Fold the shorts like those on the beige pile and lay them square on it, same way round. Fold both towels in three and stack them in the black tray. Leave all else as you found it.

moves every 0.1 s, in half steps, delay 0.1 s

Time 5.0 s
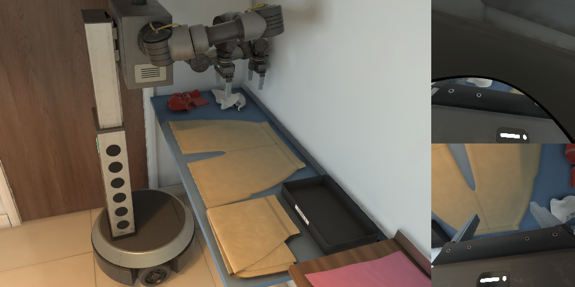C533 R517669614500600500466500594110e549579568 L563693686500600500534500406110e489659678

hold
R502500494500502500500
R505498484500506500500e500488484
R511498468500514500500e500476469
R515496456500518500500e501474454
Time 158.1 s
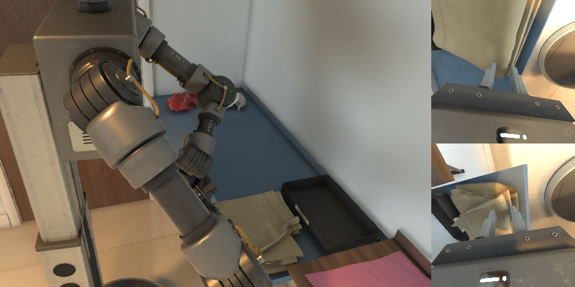C533 R522713426543589515415545472036e512632349 L507713475544589515416546472036e506622508

R503464500497500510500e445548507 L502464501497500510500e528450500
R504468498497500510500e464546532 L503468503498500509500e524454502
R503470500497500510500e490536554 L503470503497500510500e522458508
R502472510498500509507e540502561 L504472501498500509508e520464511
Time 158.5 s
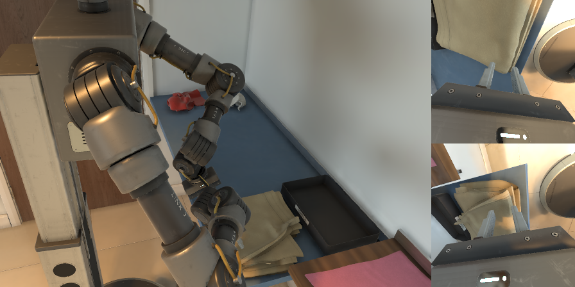C533 R522705426537592514413539471036e502640349 L507706475538592513413540471036e512612508

R504476511497500507500e605442557 L506474502498500509500e516466508
R508480499495500506500e623412546 L506476502498500506500e516464505
R510480490493500505500e595422536 L507478503498500506500e515462504
R507480495495500506500e563444530 L506478502498500506500e513468506
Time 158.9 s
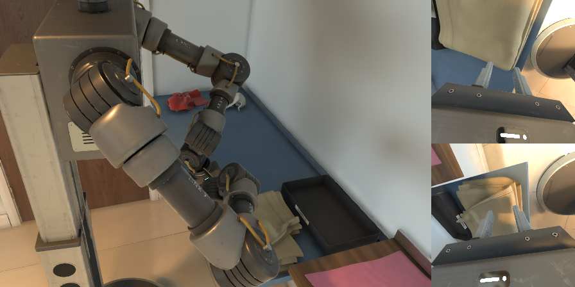C533 R523700427533594512411535471043e517633359 L508700475533594511411535471044e515605510

R504478501497500507508e551450529 L504476501498500506507
R512468504497500510500e557436531 L509466505498500509500
R521454506494500513506e566418536 L521454509496500512506
R531444512493500515500e568406537 L531446512496498515500
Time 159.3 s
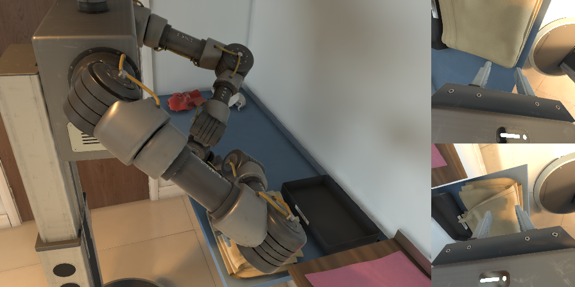C533 R525695427528595510409530470056e528622364 L510694476528596510409530470056e518598512

R534444515495500516507e559400532 L537446515495500516507
R539444516495500516500e551398526 L540446514495500516500
R540448514495500516504e542400524 L540448514494500513504
R540454514494500513500e534410525 L538454513496500512500
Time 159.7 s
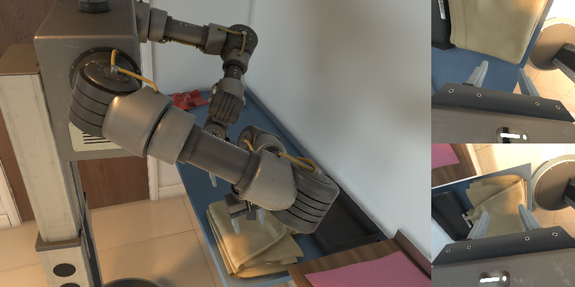C533 R532684430518598506407519469068e540603371 L517684479517598506407519469068e521587523

R537462515497500510500e523426519 L536464513497500510500
R531472512498500509500e515444517 L531474512498500509500
R524480509499500507500e510458510 L524480509498500506500
R513488503499500504500e505476507 L513488506
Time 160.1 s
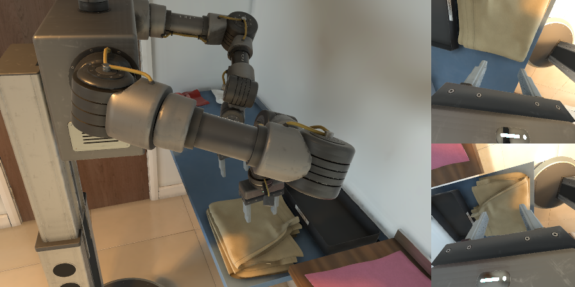C533 R539677432511599504406512469068e545587375 L524677481511599504406511469068e521580531

R504494501499500502503e503490503 L506494502499500502503
hold
R500500500
hold
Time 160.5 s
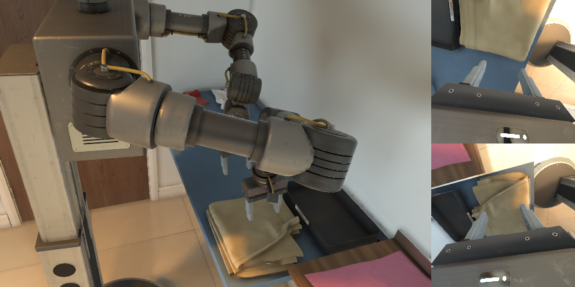C533 R540676433510599503405510469071e546584376 L525676482510599503406510469071e521578533

hold
hold
R510498500500496500500 L502498494501496498500
R523496500500492500495 L507496488503492497495
R540492502499488502500 L514492480501488496500
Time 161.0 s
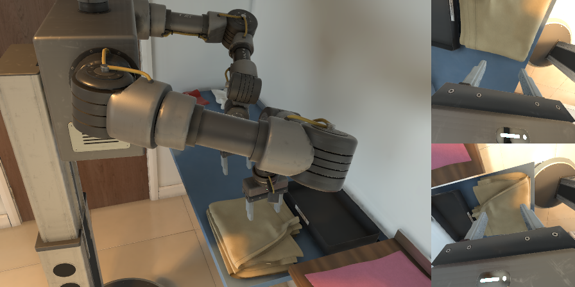C533 R541676433510599503406510468071e546584376 L525676481510599504406510468071e521578532

R551490500499486504491 L517488475502484494494
R566486502499482504500 L520486470503480493500e506480451
R574484501496480505496 L523484465503478493496e506470438
R580482500496478505500 L526484462503476493500e505468437
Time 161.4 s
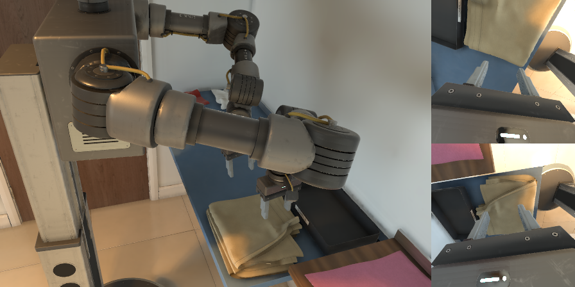C533 R551674433507600503409508459062e546581375 L528674477513599507410515458062e522577525

R580484500496478505496 L527482463503476493496e502480440
R578484502497476503500e506478528 L527482463503476490500
R580482503497476503497e503474534 L526482462503476490497
R573482502497480503500 L522484466502478491500
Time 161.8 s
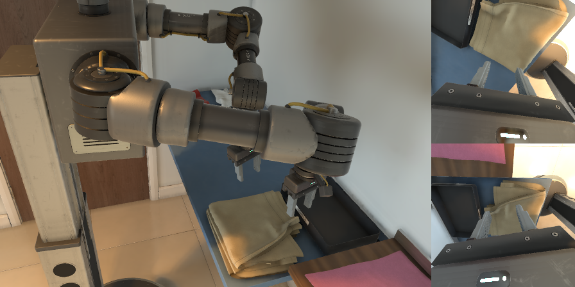C533 R569670433503600502418503443051e548575381 L535670468518598512421521443051e522571510

R558488501497484503500 L517490473502482494500
R546490501499488502500 L515490479502486494500e496492463
R533494501499490502500 L510492485503490497500e497490469
R516498500
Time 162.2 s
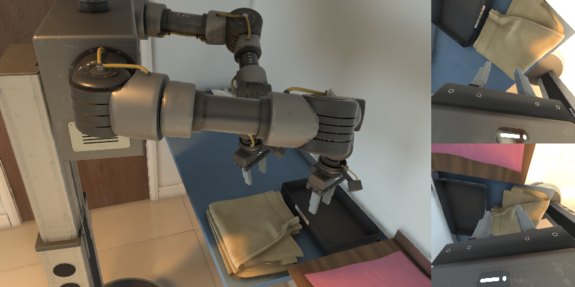C533 R579668433500600501424501435051e548574387 L538668463520597515429525435051e522571504

R507496501 L503498497
R500498500 L500500500
hold
hold
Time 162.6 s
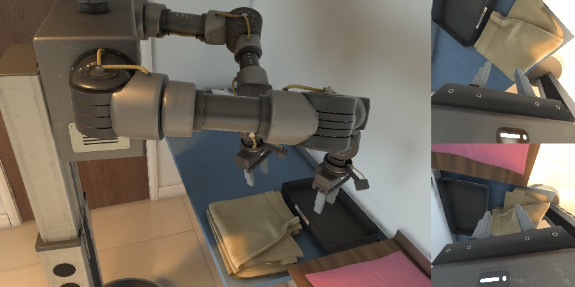C533 R582667433500600500425500434051e548574389 L539667462520597517430526433051e522570502

B500500502
B500500507
B500500515
B500500524
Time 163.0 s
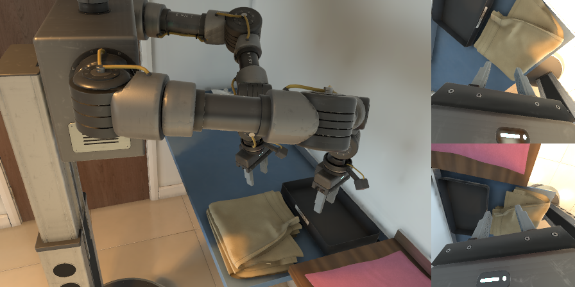C533 R582667434500600500426500433051e549574389 L538667463520597517430526433051e521570503

R501500506 L499500504 B500500532
B500500540
R499500504 B500500547
L500500503498498499500 B500500553
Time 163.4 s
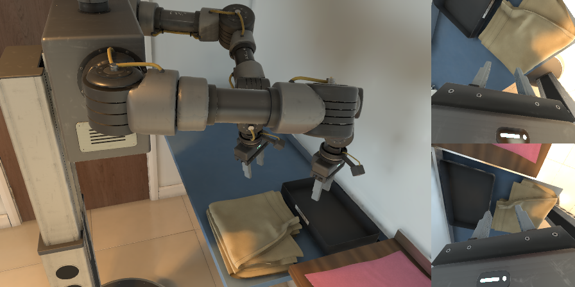C533 R583667449500600500432500427051e554574401 L537667474518597519437526427051e516570512

B500500559
L499498502 B500500565
B500500570
R497500503 B500500574
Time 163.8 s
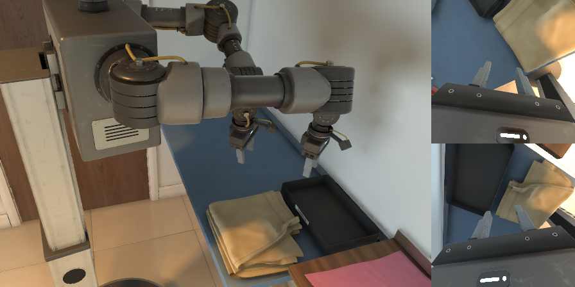C533 R580668477500600500446500416051e560574425 L531667493515597521452526416051e504570528

B500500577
L497500500 B500500581
B500500582
R499498502 B500500583
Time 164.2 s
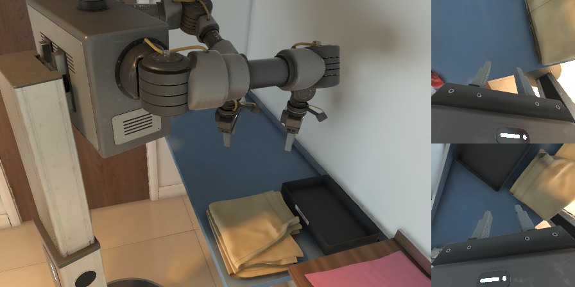C533 R570668513500600500467500406051e562574457 L518667517510597524472526408051e484570544

B500500585
B500500583
B500500582
B500500579
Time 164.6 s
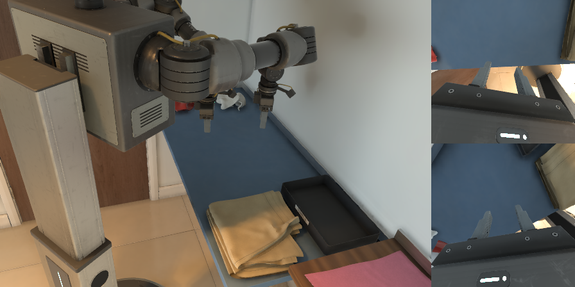C533 R549668548500600500492500400051e556574492 L498667539504597526496526403051e458570556

B500500576
B500500574
B500500569
B500500563
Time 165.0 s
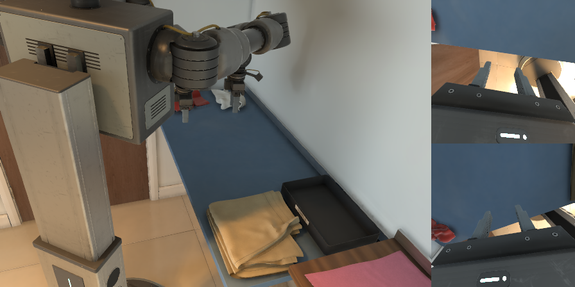C533 R523668574500600500515500401051e542574521 L476667553498597526518526405051e433570561

R503500497 B500500558
B500500551
B500500545
L503500500 B500500537
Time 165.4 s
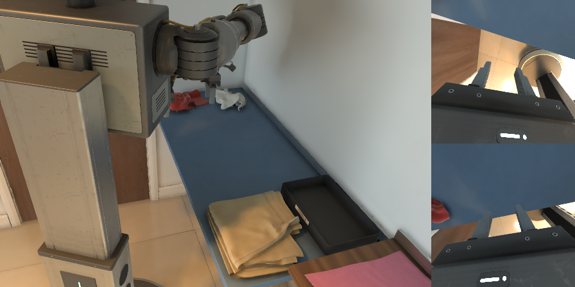C533 R500668589500600500532500405051e528574541 L456667561493597525535526410051e413570561

L503500500 B500500529
R501498498 B500500522
B500500514
R504498498
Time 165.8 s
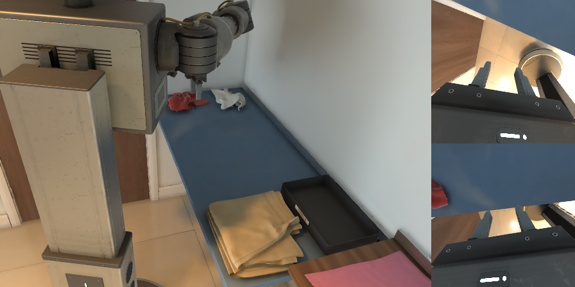C533 R487668596500600500541500409051e519574550 L446667564491597524543526414051e403570560

R504500498 B505500500
B513500499
L503500503 B522500500
B530500500
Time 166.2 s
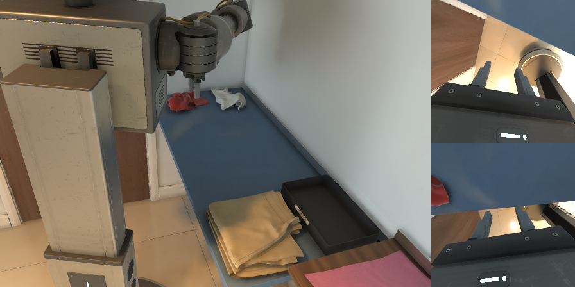C533 R486667598500600500542501409051e519574554 L445667565491596525544526414051e402570562

B539500500
B546500500
B553500500
B557500500
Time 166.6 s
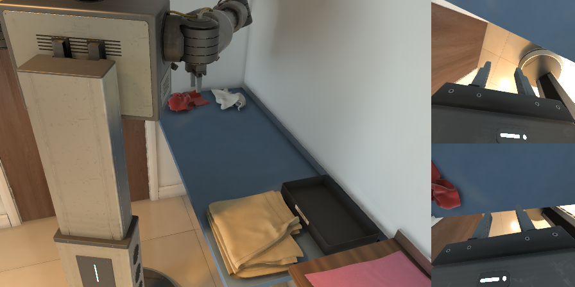C533 R487667614500600500542500409051e521574570 L447667582491597524544526414051e404570578

B561500500
L499502502 B564500500
B565500500
B565500500
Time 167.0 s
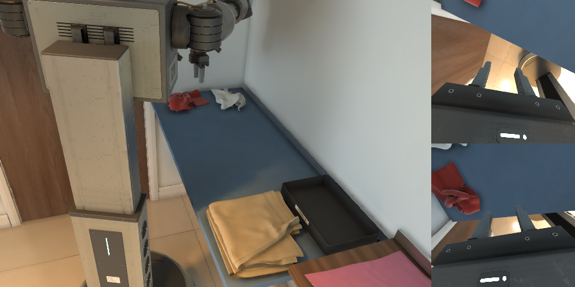C533 R490667640500600500542500409051e523574596 L450667608491597524544526414051e406570603

B562500500
B560500500
B556500500
B551500501
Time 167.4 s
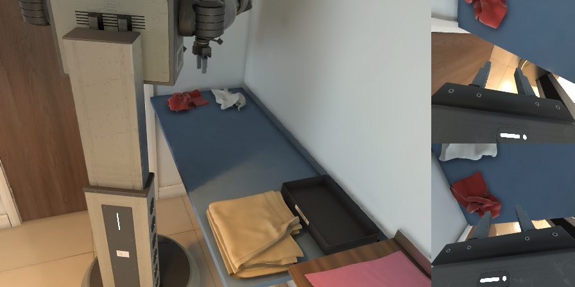C533 R493668668500600500542500409051e526574623 L452667635491597524544526414051e409570631

B544500501
B537500500
B529500500
L499496494502502501500 B520500500
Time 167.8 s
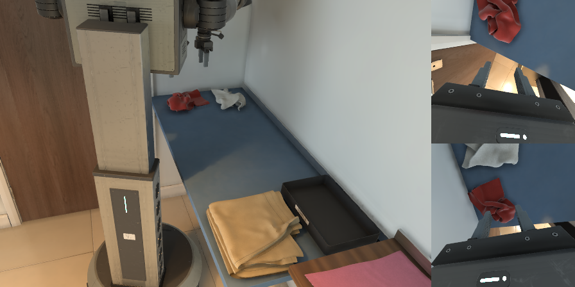C533 R494668688500600500542500409051e528574642 L454668655491597524544526414051e410570650

B510500500
hold
L499498494
hold
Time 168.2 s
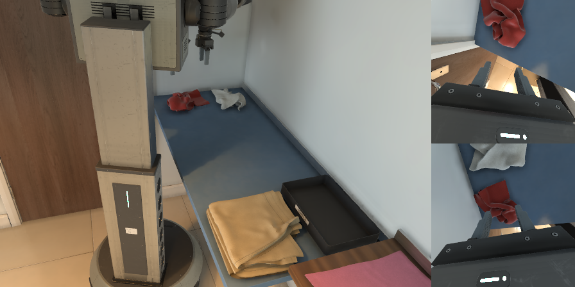C533 R495668693500600500542500409051e528574648 L455667661490597524543526414051e411570656

hold
hold
hold
R500506500e500508500 L500506500e500508500
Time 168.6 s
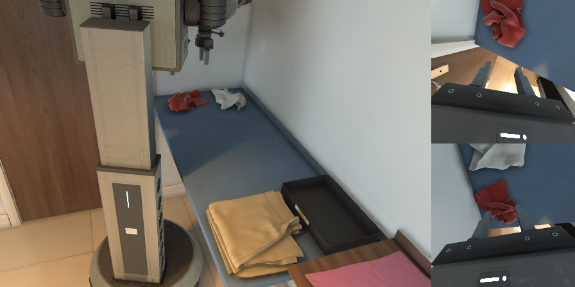C533 R495667693500600500542500409051e528574648 L455667660490596525543526414051e411570655

R500518497e500520500 L500518497e500520500
R500536497e500534500 L500534497e500536500
R500550500e500546500 L500548500e500546500
R499560502e497556500 L500560503e502556501
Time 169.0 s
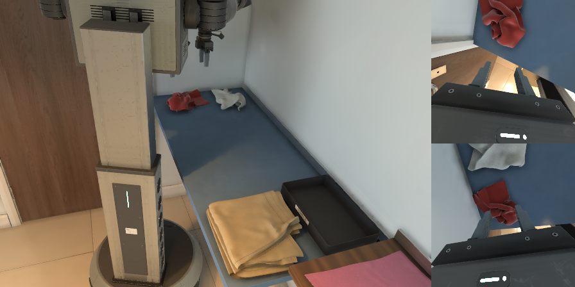C533 R495673692500600500542500409051e528580648 L455672660490596525543526414051e411576655

R499554502e498552499 L500554503e500552500
R500544500e500544500 L500544500e500544500
R498538499e500540500 L500538497e500540500
R500540497e500542500 L500542497e502544501
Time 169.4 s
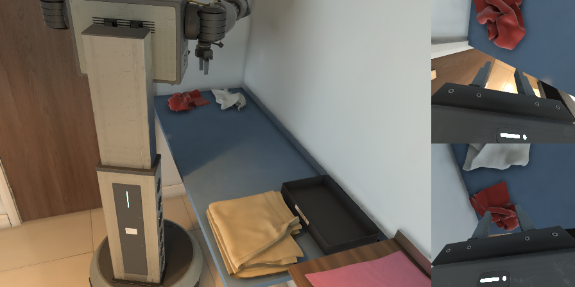C533 R495682693500600500542500409051e528587648 L455682660490596524543526414051e411584655

R500538500e500538500 L500538500e500538500
R502536501e500536500 L500536500e500536503
R500540500e500540500 L500540500e500538500
R498536499e500538500 L498536499e500536500
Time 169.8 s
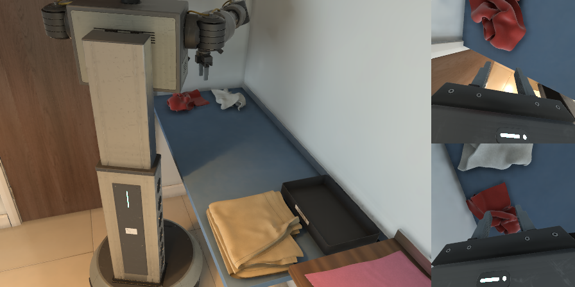C533 R495690693500600500542500409051e528595648 L455690660490596525543526414051e412592655

R498532499e500534500 L498532499e500534500
R500530500e502530501 L500532500e499532502
R500532500e503534500 L500532500e500534500
R500526500e503530500 L500524500e500528500
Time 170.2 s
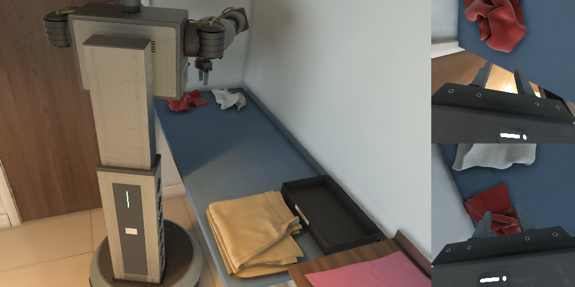C533 R495697693500600500542500409051e528602648 L455697660490596525543526414051e411599655

L500510500
hold
hold
hold
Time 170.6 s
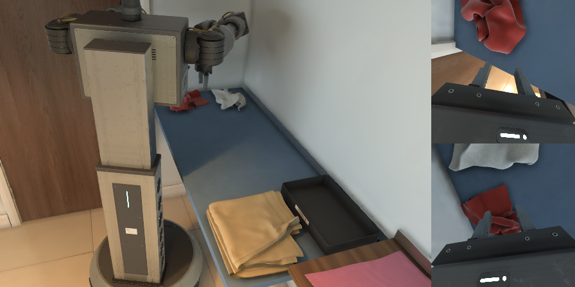C533 R495700693500600500542500409051e528606648 L455699660490596525543526414051e411602655

hold
hold
R500500500500506500500
R500500500500512500500
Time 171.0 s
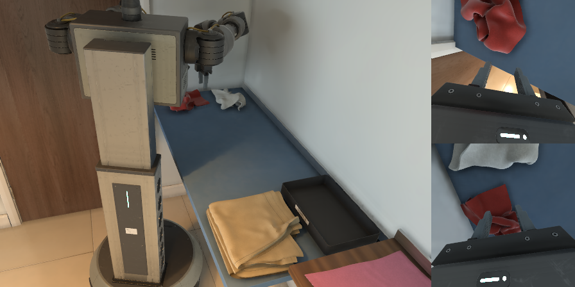C533 R495700693500600500542500409051e528606648 L455700660490596525543526414051e411602655

R503500500500518500500
R504502501500524500500
R504504501500530500500
R504508501500534500500
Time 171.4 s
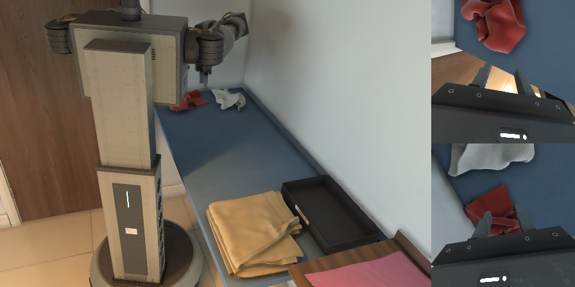C533 R495700693500600500531500405051e529607648 L455700660490596525543526414051e411602655

R504510501500536500500
R504510501500538500500
R504510501500538500500
R506514502500538500500e498506499
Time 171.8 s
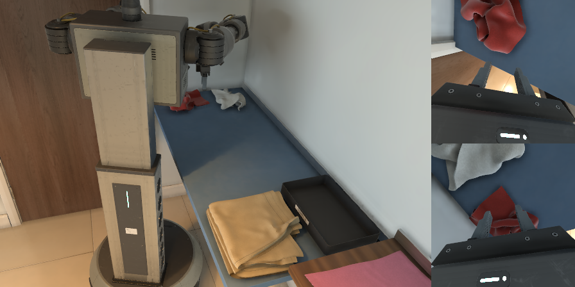C533 R496702693500600500507500400051e529610647 L455700660490596525543526414051e411602655

R506516502500538500500e496502502
R503516503500538500500e496508502
R503518503500538500500e497518500
R504518501500538500500e497518500
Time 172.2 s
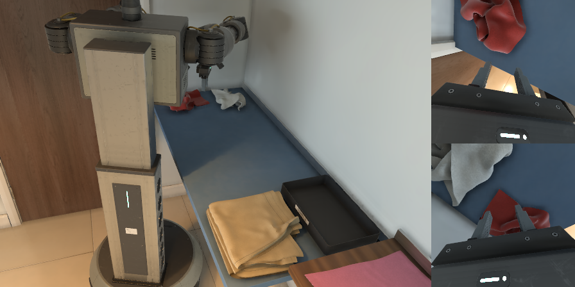C533 R497705693500600500480500402051e529611647 L455700660490596525543526414051e411603655

R506520502500538500500 L500500500
R504524501500538500500
R506524502500538500500
R506526502500536500500
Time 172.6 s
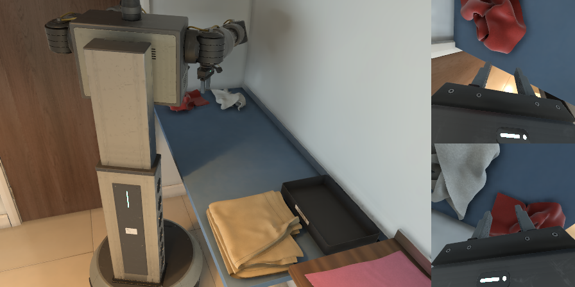C533 R498709694500600500455500411051e528615647 L455700660490596525543526414051e411602655

R506526502500538500500
R504526501500538500500
R504530501499538502500
R503536503497536503500
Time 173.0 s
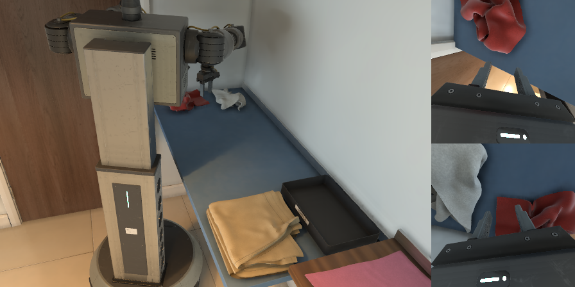C533 R499714694500600500433499425051e527620646 L455700660490596525543526414051e411602655

R503540503496532505500
R503538503496528505500
R502532501497520503500
R500524500499514502500
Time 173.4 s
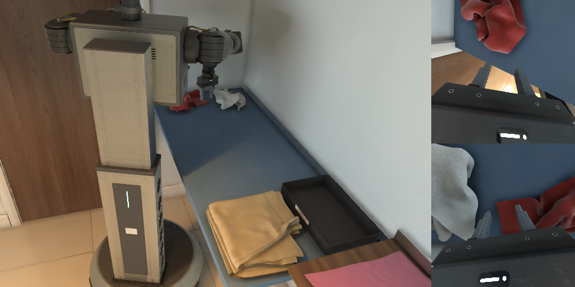C533 R500721695497600498418496443051e524626646 L455700660490596525543526414051e411602655

R502512501500508500500
hold
R500500500
hold
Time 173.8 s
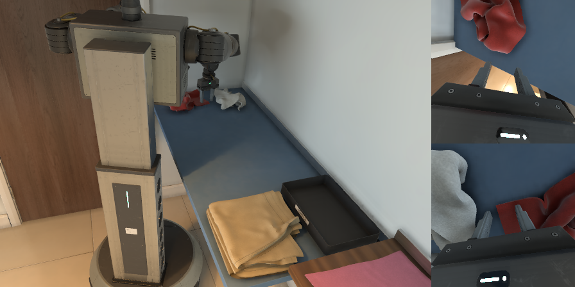C533 R500725695496600497415495448051e522629646 L455700660490596525543526414051e411602655

hold
R500502500
R500504500
R498506499
R498506499
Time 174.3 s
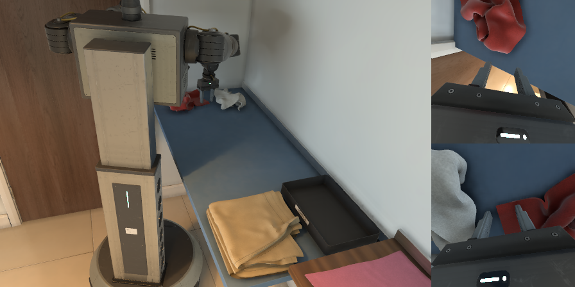C533 R500725695496600497415495448051e522629645 L455700660490596525543526414051e411602655

R500508500
R500508500
R500508500
R500506500
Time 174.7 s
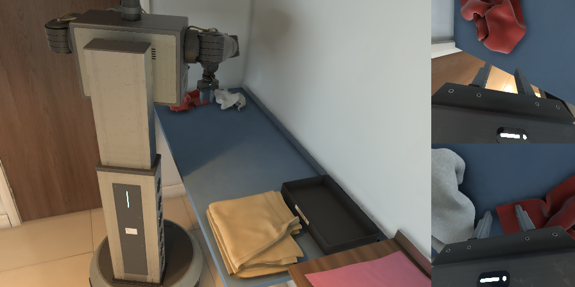C533 R500727695496600497415495448051e521630645 L455700660490596525543526414051e411602655

R500508500
R500500500
hold
hold
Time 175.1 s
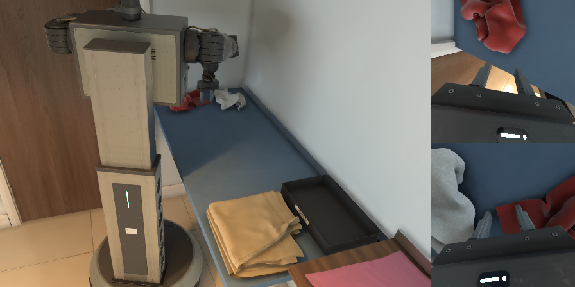C533 R500727695496600497415495448051e520630645 L455700660490596525543526414051e411602655

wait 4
R500502500
R500504500
hold
R498504499500500500494
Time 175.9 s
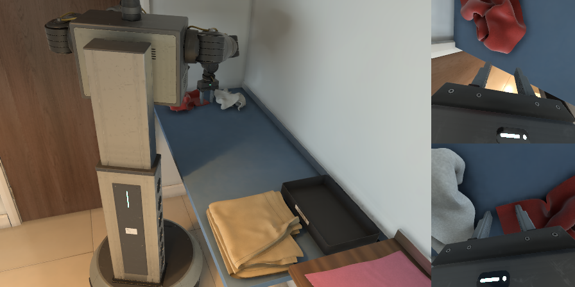C533 R500727695496600497415495448051e521630645 L455700660490596525543526414051e411602655

hold
R497504497500500500489
R497504497
R495504496500500500494
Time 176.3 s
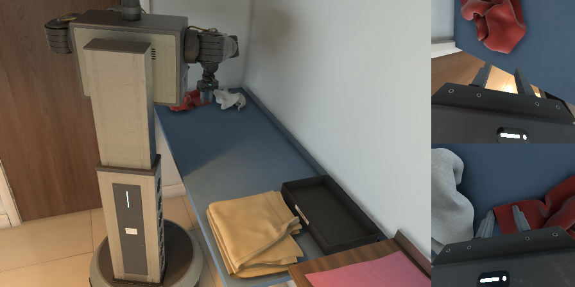C533 R500727695495600497415495448040e521630645 L454700660490596525543526414051e411602655

R495504496
R497504497500500500495
R495504496
R495504496501500498495
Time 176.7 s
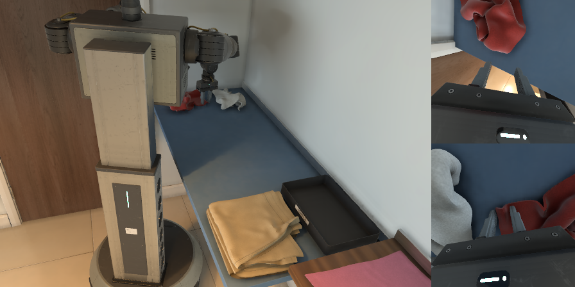C533 R499727694495600497415494448028e521630645 L455700660490596525543526414051e411602655

R495504496
R497506497500500500496
R495506496
R495504496498500499494
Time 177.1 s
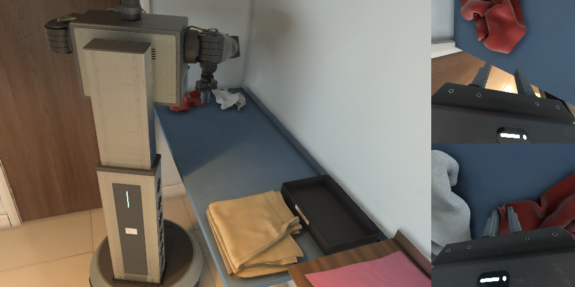C533 R498727694495600498415495448019e522630645 L455700660490596525543526414051e411602655

R495504496
R497506497500500500496
R495506496500500500500
R495504496500500500497
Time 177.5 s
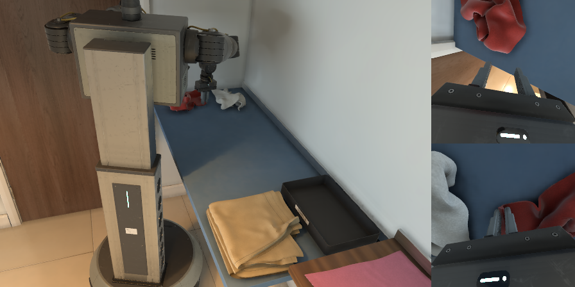C533 R497727693495600497415494448009e521630645 L454700660490596525543526414051e411602655

R495504496
R497504497
R495504496
R495506496
